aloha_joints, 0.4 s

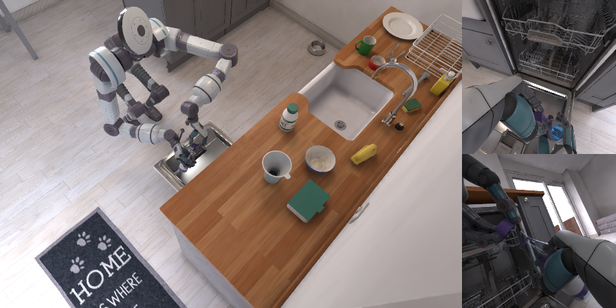R joints 46 13 -25 110 -65 -48 124, 820 -132 288, 91 22 -36, 38 -79 48, 11, tips 21 41 151, 30 80 153, 6 67 152. L joints 138 29 -100 112 61 -74 138, 786 -76 409, 1 -53 -85, -74 -57 35, 20, tips 24 -36 154, 30 -76 154, 6 -76 154. Torso joints 80. Base. Camera 1587 -725 2147, -30 38 -87, 72 69 5
[2.402, 0.514, -1.739, 1.950, 1.059, -1.293, 2.416, 0.17, 0.024, -0.036, 0.154, 0.030, -0.076, 0.154, 0.006, -0.076, 0.154, 0.799, 0.230, -0.440, 1.926, -1.134, -0.836, 2.167, 0.09, 0.021, 0.041, 0.151, 0.030, 0.080, 0.153, 0.006, 0.067, 0.152, 0.080, 0.000, 0.000, 0.000]

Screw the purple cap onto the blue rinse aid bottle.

[2.393, 0.498, -1.740, 1.938, 1.047, -1.293, 2.422, 0.04, 0.024, -0.047, 0.150, 0.029, -0.069, 0.152, 0.006, -0.072, 0.152, 0.800, 0.231, -0.440, 1.927, -1.131, -0.837, 2.162, 0.00, 0.024, 0.061, 0.146, 0.030, 0.069, 0.151, 0.006, 0.063, 0.151, 0.080, 0.000, 0.000, 0.000]
